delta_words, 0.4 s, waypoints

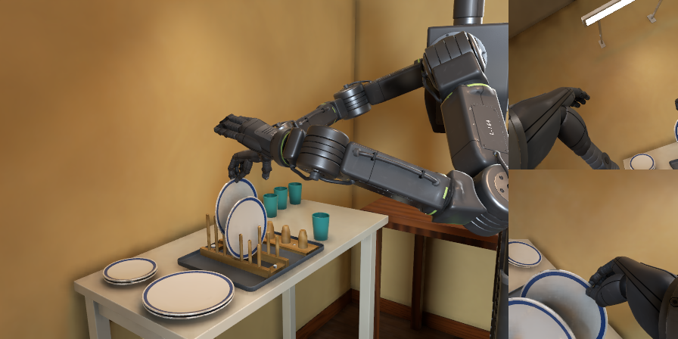R -59 335 1310, -30 93 19, -81 -36 47, 0, tips 15 41 102, 18 51 105, 4 50 104, -10 48 101, -23 49 92. L -22 167 869, -43 58 70, 59 76 -27, 81, tips 13 20 98, 18 -99 98, 4 -100 100, -11 -100 96, -24 -97 79. Base. Camera 1386, -1 23 97, 100 3 0

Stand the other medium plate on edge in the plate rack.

R right 5 down 45 near 4 tipaway 1 tipleft 1t501527481i499478489m499492497r501498499l500500500 L right 0i500500500r500499500l500499499 B500500500
